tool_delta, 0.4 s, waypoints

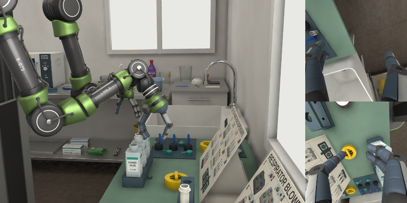R 0 359 1125, -3 100 0, -94 -3 35, 46, tips 0 -32 146, 12 31 146, -12 31 146. L -147 427 1746, 0 100 0, -82 0 57, 126, tips 0 75 145, 12 -74 147, -12 -74 147. Base. Camera 592, 0 20 98, 100 2 0

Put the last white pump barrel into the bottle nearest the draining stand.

R628399517501499513501t500500500i500500500m500500500 L500500500 B500500500
